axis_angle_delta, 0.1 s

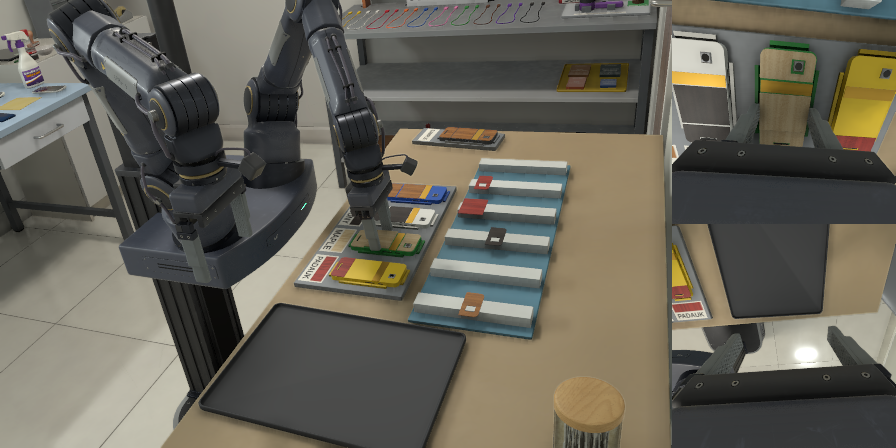R 340 -466 227, 0 0 -100, 1 -100 0, 110. L 429 -93 33, 10 0 -99, 1 -100 0, 61. Base. Camera 866 -1118 712, -40 77 -50, 91 38 -14

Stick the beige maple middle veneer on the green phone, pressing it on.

right position: 0.0 0.0 0.0
left position: 0.0 0.0 0.0; gripper: 7.6
base: 0.0 0.0 0.0
